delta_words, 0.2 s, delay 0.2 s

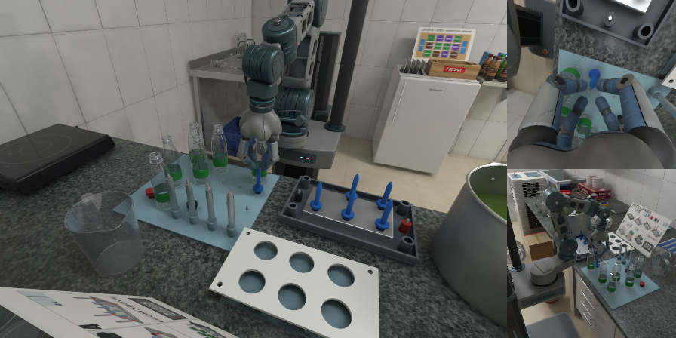R 19 363 600, -1 99 11, -78 6 -62, 28, tips 0 -23 157, 23 0 157, 0 24 158, -23 0 158. Base. Camera 484, 1 55 84, 100 -1 0

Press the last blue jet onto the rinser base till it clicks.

R right 1 down 17 tipaway 0t500500500i500500500m500500500r500500500 B500500500
